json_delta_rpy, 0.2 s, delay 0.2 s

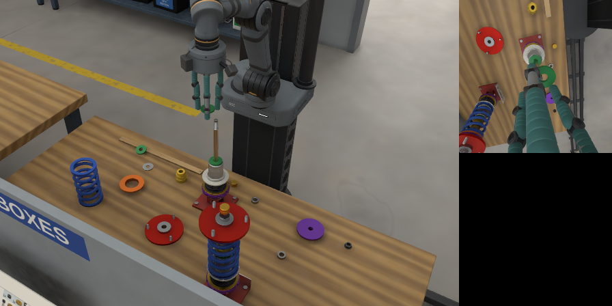R 484 75 391, 1 0 -100, -86 -51 -1, 49. Base. Camera 1411 663 1159, -67 -37 -65, -50 87 2

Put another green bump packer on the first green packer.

{"arm": {"position": {"x": 3.3, "y": 16.1, "z": -5.9}, "grip": 0.36}}
